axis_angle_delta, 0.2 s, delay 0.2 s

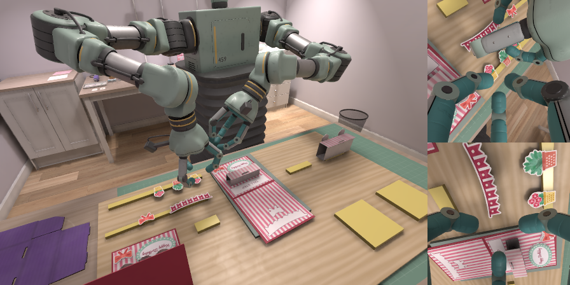R 441 -327 95, 3 9 -100, -67 74 5, 48, tips 0 -32 132, 28 16 132, -27 16 132. L 413 -248 154, -6 -68 -73, -10 -72 68, 16, tips 0 16 147, 14 -8 147, -14 -8 147. Base. Camera 850 -472 459, -76 37 -53, 47 88 -6

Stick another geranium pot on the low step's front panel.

right position: -7.1 -9.4 -2.3; rotation: -0.30 0.13 -0.94 15.9; gripper: 4.8; thumb: 0.0 0.0 0.0; index: 0.0 0.0 0.0; middle: 0.0 0.0 0.0
left position: -0.1 -1.1 0.0; rotation: -0.51 0.48 0.71 3.5; index: 0.0 0.0 0.0; middle: 0.0 0.0 0.0
base: 0.0 0.0 0.0
